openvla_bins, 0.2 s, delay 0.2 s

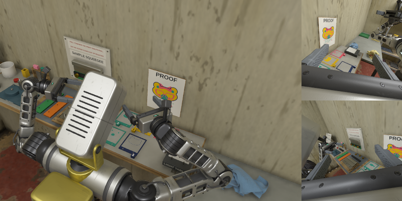R -36 12 908, -49 -52 70, 87 -26 41, 110. L -330 -39 1138, 99 15 -1, -11 65 -75, 110. Camera 1026, 4 -76 -64

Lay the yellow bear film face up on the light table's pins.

128 122 123 128 128 128 255 128 123 123 128 128 128 255
